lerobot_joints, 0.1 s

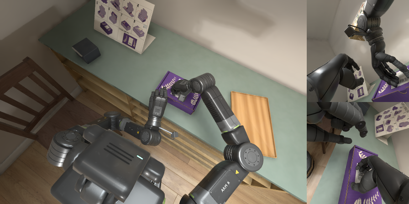R joints 101 22 -81 82 95 -74 -12, 545 -12 890, -6 -19 -98, 31 93 -20, 43, tips 15 17 125, 21 75 125, 4 76 125, -12 76 122, -27 78 110. L joints 47 6 -65 127 -67 -99 42, 479 59 975, 84 36 -41, -41 -8 -91, 14, tips 15 -26 125, 15 -67 126, 6 -44 74, -10 -40 66, -22 -39 60. Torso joints 173. Base. Camera 158 -49 1602, 37 17 -91, 53 -85 5
{"right_j1.pos": 101.4, "right_j2.pos": 21.8, "right_j3.pos": -81.1, "right_j4.pos": 82.0, "right_j5.pos": 94.8, "right_j6.pos": -74.1, "right_j7.pos": -11.6, "right_grip.pos": 45, "right_thumb_x.pos": 15.2, "right_thumb_y.pos": 17.3, "right_thumb_z.pos": 124.8, "right_index_x.pos": 21.1, "right_index_y.pos": 75.1, "right_index_z.pos": 125.2, "right_middle_x.pos": 4.0, "right_middle_y.pos": 75.7, "right_middle_z.pos": 124.9, "right_ring_x.pos": -12.3, "right_ring_y.pos": 76.4, "right_ring_z.pos": 121.5, "right_little_x.pos": -27.0, "right_little_y.pos": 78.1, "right_little_z.pos": 109.6, "left_j1.pos": 46.5, "left_j2.pos": 6.1, "left_j3.pos": -64.5, "left_j4.pos": 126.9, "left_j5.pos": -67.1, "left_j6.pos": -99.0, "left_j7.pos": 42.1, "left_grip.pos": 15, "left_thumb_x.pos": 14.5, "left_thumb_y.pos": -26.1, "left_thumb_z.pos": 124.7, "left_index_x.pos": 15.5, "left_index_y.pos": -67.3, "left_index_z.pos": 125.6, "left_middle_x.pos": 6.4, "left_middle_y.pos": -43.8, "left_middle_z.pos": 74.5, "left_ring_x.pos": -10.0, "left_ring_y.pos": -39.9, "left_ring_z.pos": 66.1, "left_little_x.pos": -21.6, "left_little_y.pos": -39.0, "left_little_z.pos": 59.6, "t1.pos": 173.5, "forward.pos": 0.0, "left.pos": 0.0, "turn_left.pos": 0.0}

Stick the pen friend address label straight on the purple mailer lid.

{"right_j1.pos": 102.9, "right_j2.pos": 21.7, "right_j3.pos": -82.2, "right_j4.pos": 81.6, "right_j5.pos": 96.2, "right_j6.pos": -74.6, "right_j7.pos": -11.7, "right_grip.pos": 47, "right_thumb_x.pos": 15.3, "right_thumb_y.pos": 17.4, "right_thumb_z.pos": 124.8, "right_index_x.pos": 21.1, "right_index_y.pos": 78.4, "right_index_z.pos": 125.9, "right_middle_x.pos": 3.9, "right_middle_y.pos": 77.8, "right_middle_z.pos": 125.5, "right_ring_x.pos": -12.1, "right_ring_y.pos": 76.2, "right_ring_z.pos": 122.0, "right_little_x.pos": -27.1, "right_little_y.pos": 78.3, "right_little_z.pos": 109.6, "left_j1.pos": 46.5, "left_j2.pos": 6.1, "left_j3.pos": -64.6, "left_j4.pos": 126.9, "left_j5.pos": -67.1, "left_j6.pos": -99.0, "left_j7.pos": 42.1, "left_grip.pos": 15, "left_thumb_x.pos": 14.7, "left_thumb_y.pos": -26.1, "left_thumb_z.pos": 124.8, "left_index_x.pos": 15.8, "left_index_y.pos": -66.3, "left_index_z.pos": 125.6, "left_middle_x.pos": 6.3, "left_middle_y.pos": -43.9, "left_middle_z.pos": 74.6, "left_ring_x.pos": -10.0, "left_ring_y.pos": -39.8, "left_ring_z.pos": 66.1, "left_little_x.pos": -21.4, "left_little_y.pos": -39.0, "left_little_z.pos": 59.6, "t1.pos": 173.8, "forward.pos": 0.0, "left.pos": 0.1, "turn_left.pos": 0.0}
